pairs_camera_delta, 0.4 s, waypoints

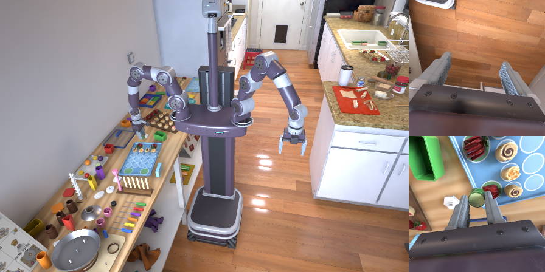R -430 -5 1878, 7 73 68, -30 67 -68, 31. L 429 76 1347, 5 81 58, 97 9 -21, 94. Base. Camera 1154, -5 -81 -58

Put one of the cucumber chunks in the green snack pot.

R: position x=+81 y=-51 z=+65 rotation rx=+1.3 ry=+20.3 rz=+13.8 grip=-2 | L: position x=+0 y=+0 z=+0 | base forward=+0 left=+0 turn_left=+0.0
